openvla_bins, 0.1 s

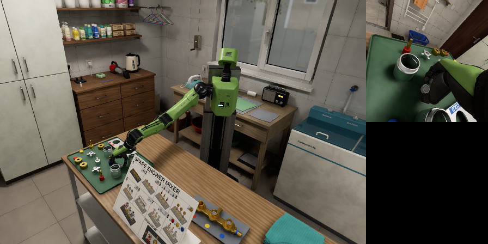R -384 259 1461, -3 88 47, -100 -1 -5, 34, tips 15 22 124, 24 71 126, 6 71 125, -10 40 66. Base. Camera 1775, 3 -88 -47

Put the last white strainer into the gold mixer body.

128 128 128 128 128 128 90 128 128 128 128 128 128 128 128 128 128 128 128 128 128 128
